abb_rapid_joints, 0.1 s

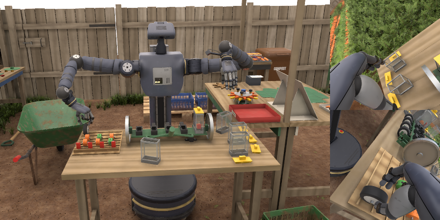R joints 23 102 -47 94 139 -72 -107, 333 -488 79, 0 1 -100, 3 100 1, 34, tips 15 22 124, 24 70 126, 6 71 125, -10 40 66, -21 39 59. L joints 107 75 -75 120 84 -87 42, 466 320 315, 0 1 -100, -100 4 0, 96, tips 15 12 123, 21 -106 124, 4 -106 125, -13 -107 122, -28 -104 102. Torso joints 651. Base. Camera 2091 -179 750, -94 9 -33, 10 99 -1
T_ROB_R: MoveAbsJ [23.0,101.7,-47.2,94.4,139.2,-72.5,-107.4], vmax, fine, tool0;
T_ROB_R: g_MoveTo 33.7;
T_ROB_R: Set_thumb [15.3,21.9,124.3];
T_ROB_R: Set_index [23.8,69.9,125.5];
T_ROB_R: Set_middle [6.1,71.3,124.9];
T_ROB_R: Set_ring [-9.7,40.3,65.9];
T_ROB_R: Set_little [-21.5,38.9,59.5];
T_ROB_L: MoveAbsJ [106.8,75.4,-75.5,120.0,83.9,-87.5,42.2], vmax, fine, tool0;
T_ROB_L: g_MoveTo 96.0;
T_ROB_L: Set_thumb [15.1,12.0,123.1];
T_ROB_L: Set_index [21.1,-105.7,124.2];
T_ROB_L: Set_middle [4.0,-106.2,125.3];
T_ROB_L: Set_ring [-12.5,-106.9,121.5];
T_ROB_L: Set_little [-28.1,-104.4,102.2];
Set_torso [651.3];
Set_base [0.0,0.0,0.0];

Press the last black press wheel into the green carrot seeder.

T_ROB_R: MoveAbsJ [22.6,100.9,-48.1,94.1,138.8,-71.3,-108.1], vmax, fine, tool0;
T_ROB_R: g_MoveTo 25.5;
T_ROB_R: Set_thumb [15.3,26.0,124.3];
T_ROB_R: Set_index [23.8,63.8,125.6];
T_ROB_R: Set_middle [6.1,67.3,124.9];
T_ROB_R: Set_ring [-9.8,40.3,65.7];
T_ROB_R: Set_little [-20.8,38.8,59.1];
T_ROB_L: MoveAbsJ [106.8,75.5,-75.5,120.0,83.9,-87.5,42.2], vmax, fine, tool0;
